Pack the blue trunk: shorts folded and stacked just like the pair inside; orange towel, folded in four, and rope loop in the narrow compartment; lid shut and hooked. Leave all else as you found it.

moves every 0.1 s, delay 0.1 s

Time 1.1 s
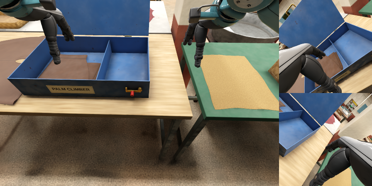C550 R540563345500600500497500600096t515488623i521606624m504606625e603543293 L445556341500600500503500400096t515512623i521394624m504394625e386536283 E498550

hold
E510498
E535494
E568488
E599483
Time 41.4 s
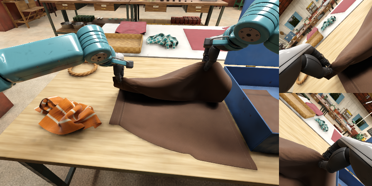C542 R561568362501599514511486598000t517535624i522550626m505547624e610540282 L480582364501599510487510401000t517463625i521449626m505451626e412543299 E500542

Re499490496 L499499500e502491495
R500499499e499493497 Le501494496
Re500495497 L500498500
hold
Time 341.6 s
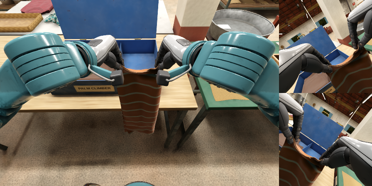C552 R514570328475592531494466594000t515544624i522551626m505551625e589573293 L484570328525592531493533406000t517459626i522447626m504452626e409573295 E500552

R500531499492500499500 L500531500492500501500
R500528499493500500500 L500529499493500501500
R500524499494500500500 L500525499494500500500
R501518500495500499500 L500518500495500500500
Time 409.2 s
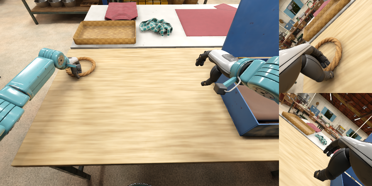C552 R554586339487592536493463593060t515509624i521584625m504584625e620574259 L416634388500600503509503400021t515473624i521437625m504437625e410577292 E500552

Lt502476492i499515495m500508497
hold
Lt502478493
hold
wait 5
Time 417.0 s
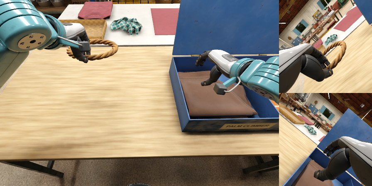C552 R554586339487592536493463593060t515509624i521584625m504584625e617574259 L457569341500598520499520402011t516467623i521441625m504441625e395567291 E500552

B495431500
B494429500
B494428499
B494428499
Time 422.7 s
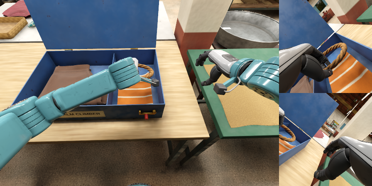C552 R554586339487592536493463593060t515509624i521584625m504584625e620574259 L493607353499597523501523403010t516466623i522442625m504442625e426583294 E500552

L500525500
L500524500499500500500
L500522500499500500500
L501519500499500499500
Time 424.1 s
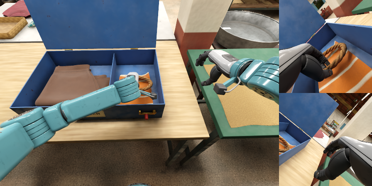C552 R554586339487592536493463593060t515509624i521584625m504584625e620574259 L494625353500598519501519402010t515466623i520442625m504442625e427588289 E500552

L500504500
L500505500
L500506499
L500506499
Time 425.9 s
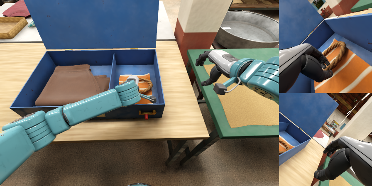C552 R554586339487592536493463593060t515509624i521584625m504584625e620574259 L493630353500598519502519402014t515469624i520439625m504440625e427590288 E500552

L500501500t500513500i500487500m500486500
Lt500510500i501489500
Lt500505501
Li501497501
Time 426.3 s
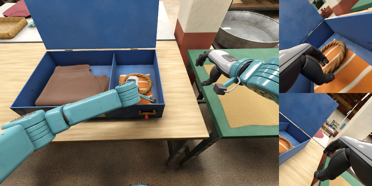C552 R554586339487592536493463593060t515509624i521584625m504584625e620574259 L494631353500598519502519402038t515480624i520427625m504427625e427590288 E500552

hold
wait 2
L500495500
L500489500
L500481500
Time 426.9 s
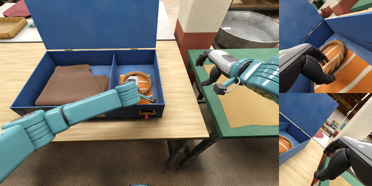C552 R554586339487592536493463593060t515509624i521584625m504584625e620574259 L494630353500598519501519402042t515482625i521424626m504425625e427589288 E500552

L499476500
L499471500
L499467500
L498466500502500501500
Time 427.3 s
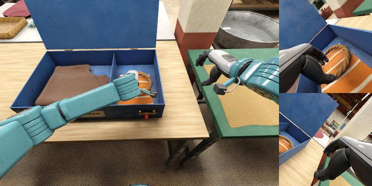C552 R554586339487592536493463593060t515509624i521584625m504584625e620574259 L493620353500598520501520402042t515482625i521424626m504425625e426587290 E500552

L496466501504500501500e495487509
L493467502505500500500
L490467503506500500500
L488467504506500500500
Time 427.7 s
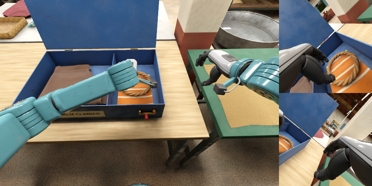C552 R554586339487592536493463593060t515509624i521584625m504584625e620574259 L492606353500597524501524403042t515481625i521424626m504425625e424582294 E500552

L487467505506500500500
L486469506507500500500
L485469507507500501500e486486504
L485470507507500501500
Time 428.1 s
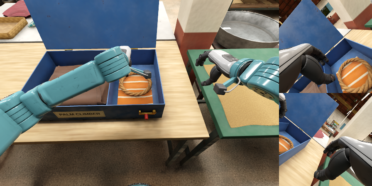C552 R554586339487592536493463593060t515509624i521584625m504584625e620574259 L486592356500594533501533406042t515481625i521424626m504425625e420578295 E500552

L486470507507500500500
L485471508508501500500
L484471509508500500500
L483473510508500500500
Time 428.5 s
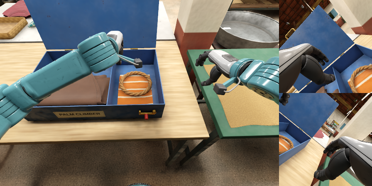C552 R554586339487592536493463593060t515509624i521584625m504584625e620574259 L480579359500590543501543410042t515481625i521424626m504425625e414573296 E500552

L483473511508500500500
L482473512508500500500e485487499
L482473512508500500500
L482473513508500500500
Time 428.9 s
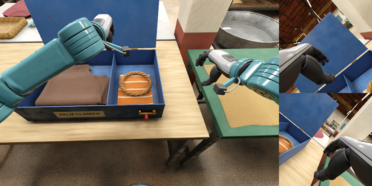C552 R554586339487592536493463593060t515509624i521584625m504584625e620574259 L473568364500585553501553415042t515481625i521424626m504425625e408568296 E500552

L482474514509500500500
L483474515509500501500
L484474514508500501500
L485474515508500500500
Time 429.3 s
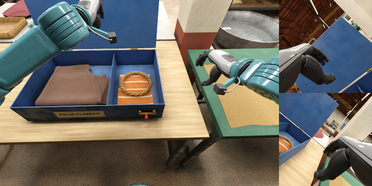C552 R554586339487592536493463593060t515509624i521584625m504584625e620574259 L465556371500577563500563423042t515481625i521424626m504425625e403565295 E500552

L486474515508500500500
L487474516508500500500e493490500
L487473516508500500500e495489501
L488474517508500500500e497491501
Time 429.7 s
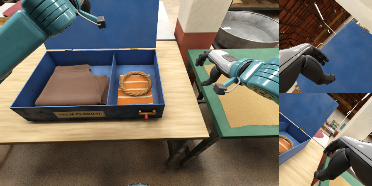C552 R554586339487592536493463593060t515509624i521584625m504584625e620574259 L459545377499570572500572430042t515481625i521424626m504425625e401561295 E500552

L489474518509500500500e499492502
L489475519509500500500
L489475519508499500500
L490474520508500500500
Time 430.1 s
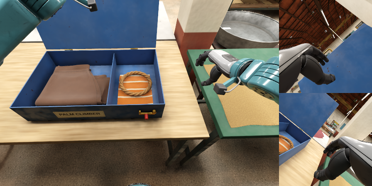C552 R554586339487592536493463593060t515509624i521584625m504584625e620574259 L454532386499560580500580440042t515481625i521424626m504425625e400556296 E500552

L491475520508500500500
L492478519507500500500
L494480517507500500500
L495485513505500500500
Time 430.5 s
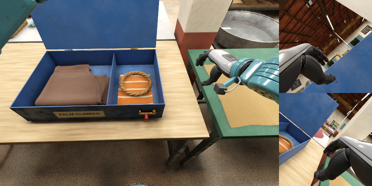C552 R554586339487592536493463593060t515509624i521584625m504584625e620574259 L451522394499552585500585448042t515481625i521424626m504425625e402554298 E500552

L497490509504500500500
L499495504
hold
L500499500
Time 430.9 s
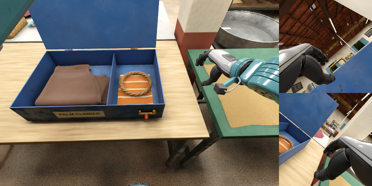C552 R554586339487592536493463593060t515509624i521584625m504584625e620574259 L449518398499547588500588453042t515481625i521424626m504425625e404552299 E500552

hold
hold
B504500500
B516500500
B530500500
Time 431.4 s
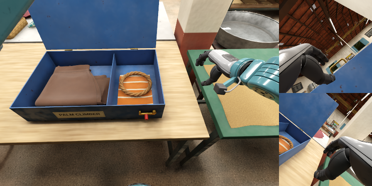C552 R554586339487592536493463592060t515509624i521584625m504584625e620574259 L449517398499547588500588453042t515481625i521424626m504425625e404552299 E500552

B535500499
B527500499
B512500500
L500496494
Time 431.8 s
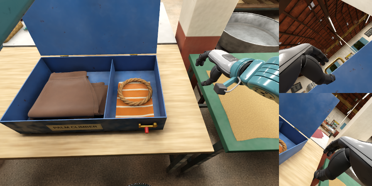C552 R554586339487592536493463593060t515509624i521584625m504584625e620574258 L449518398499547588500588453042t515481625i521424626m504425625e404552298 E500552

hold
hold
hold
hold
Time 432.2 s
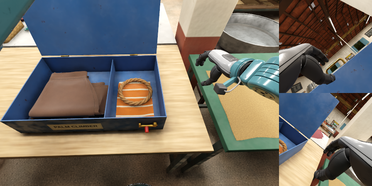C552 R554586339487592536493463593060t515509624i521584625m504584625e620574259 L449518398499547588500588453042t515481625i521424626m504425625e404552299 E500552

hold
hold
L500500501t500498500i500502500
L500497502t500494500i500507500m500504501
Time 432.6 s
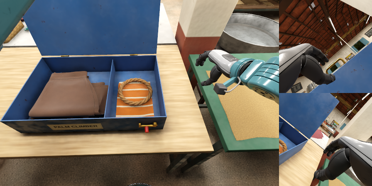C552 R554586339487592536493463593060t515509624i521584625m504584625e620574259 L449518398499547588500588453042t515481625i521424626m504425625e404552299 E500552

L500494503501500500500t500494500
L500492506t500495500i500506500m500505500
L500491509501500500500t500499499i500502499m500501499
L501490511502500500500t501493499i500506499m500503499
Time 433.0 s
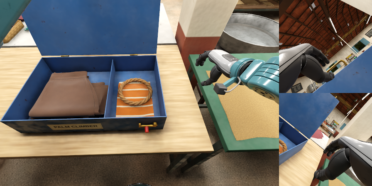C552 R554586339487592536493463593060t515509624i521584625m504584625e620574259 L449515400499546589501589454030t515475625i521432626m504429626e405551300 E500552

L501490513503500500500t500499500i500501500
L500491514t500497500i500502500m500501500
L500493514502500500500t500502500i500498500m500502500
L500495513503499500500t500501500
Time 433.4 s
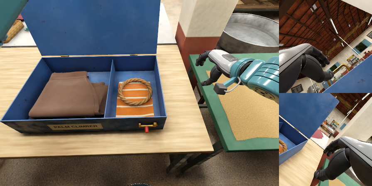C552 R554586339487592536493463593060t515509624i521584625m504584625e620574259 L449511406499544590501590456024t515472624i521435625m504431625e409549302 E500552

L500498513
L499501514502500500500
L500503514
L500505513
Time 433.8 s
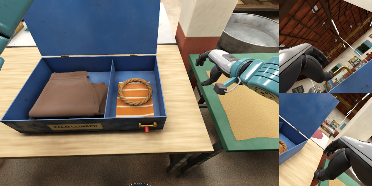C552 R554586339487592536493463593060t515509624i521584625m504584625e620574259 L449510411499541591501591459025t515473624i521433625m504433625e413547304 E500552

L500505511
L499505509
L500504506
L500502503
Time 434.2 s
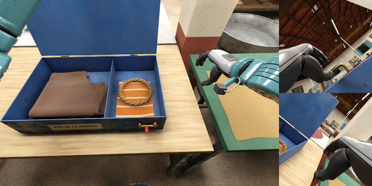C552 R554586339487592536493463593060t515509624i521584625m504584625e620574259 L449512416499540591501591460025t515473624i521433625m504433625e417547305 E500552

hold
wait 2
L500501501
L500501502
L500502504
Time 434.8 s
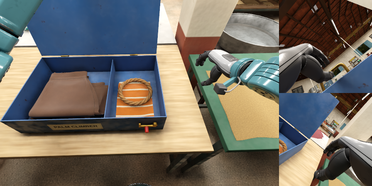C552 R554586339487592536493463593060t515509624i521584625m504584625e620574259 L449513416499540591501591460025t515473624i521433625m504433625e418547305 E500552

L500502505
L500503506
L500503506
L500503506
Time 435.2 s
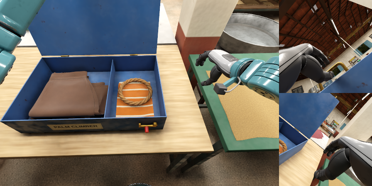C552 R554586339487592536493463593060t515509624i521584625m504584625e620574259 L449514418499540591501591460025t515473624i521433625m504433625e419547306 E500552

L500502506
L500502505
L500502503
hold
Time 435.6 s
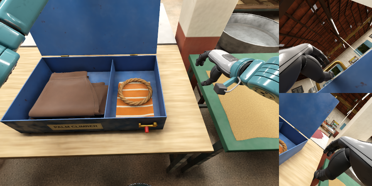C552 R554586339487592536493463593060t515509624i521584625m504584625e620574259 L449515421499540591501591460025t515473624i521433625m504433625e422546306 E500552

hold
L500501500t500498500i500502500m500502500
L500502500t500496500i500504500m500504500
L500502499i500504500
L500502499t500496500i500504500m500504500
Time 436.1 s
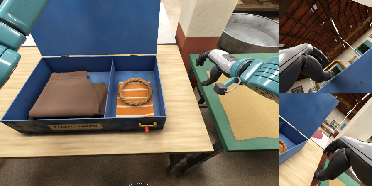C552 R554586339487592536493463593060t515509624i521584625m504584625e620574259 L449515421499540591501591460022t515472624i521435625m504435625e422546306 E500552

L499502499t500497500i500504500m500504500
Lt500497500i500504500m500504500
L500501499t500497500i500505500m500504500
Lt500497500i500505500m500504500
